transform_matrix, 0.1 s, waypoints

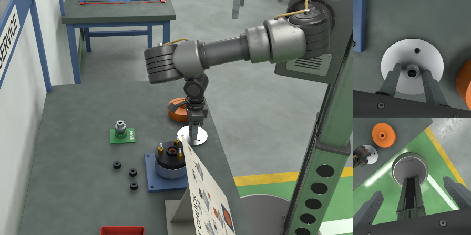R 299 -101 410, 0 0 -100, 0 -100 0, 110. L 374 151 21, 0 0 -100, 42 -91 0, 40. Base. Camera 130 1256 957, 21 -76 -61, -96 -29 3
right matrix: 1.000 0.000 0.000 0.299 0.000 -1.000 0.000 -0.101 0.000 0.000 -1.000 0.410; gripper: 0.110
left matrix: 0.906 0.423 -0.003 0.374 0.423 -0.906 0.000 0.151 -0.003 -0.001 -1.000 0.021; gripper: 0.040
base: 0.000 0.000 0.000

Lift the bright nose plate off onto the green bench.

right matrix: 1.000 0.000 -0.001 0.300 0.000 -1.000 0.000 -0.101 -0.001 0.000 -1.000 0.410
left matrix: 0.906 0.424 0.000 0.374 0.424 -0.906 -0.001 0.151 0.000 0.001 -1.000 0.021; gripper: 0.038
